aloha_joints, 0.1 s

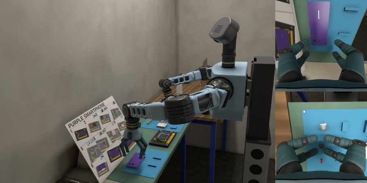R joints 62 59 -75 102 -94 96 132, 399 -275 838, -30 1 -96, 1 100 0, 12, tips 19 -14 109, 19 14 109, -19 14 109, -19 -14 109. L joints 106 74 -120 111 -91 74 -142, 428 341 874, 0 0 -100, -100 -4 0, 63, tips 19 40 131, 19 -40 131, -19 -40 131, -19 40 131. Torso joints 673. Base. Camera -43 1345 1512, 38 -88 -29, -92 -39 -4
[1.847, 1.287, -2.090, 1.936, -1.592, 1.300, -2.472, 0.57, 0.019, 0.040, 0.131, 0.019, -0.040, 0.131, -0.019, -0.040, 0.131, -0.019, 0.040, 0.131, 1.078, 1.028, -1.307, 1.773, -1.644, 1.681, 2.306, 0.11, 0.019, -0.014, 0.109, 0.019, 0.014, 0.109, -0.019, 0.014, 0.109, -0.019, -0.014, 0.109, 0.673, 0.000, 0.000, 0.000]

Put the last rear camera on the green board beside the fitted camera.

[1.847, 1.287, -2.091, 1.937, -1.592, 1.300, -2.472, 0.57, 0.019, 0.040, 0.131, 0.019, -0.039, 0.131, -0.019, -0.039, 0.131, -0.019, 0.039, 0.131, 1.071, 1.025, -1.311, 1.768, -1.650, 1.672, 2.304, 0.11, 0.019, -0.014, 0.109, 0.019, 0.014, 0.109, -0.019, 0.015, 0.109, -0.019, -0.014, 0.109, 0.673, 0.000, 0.000, 0.000]
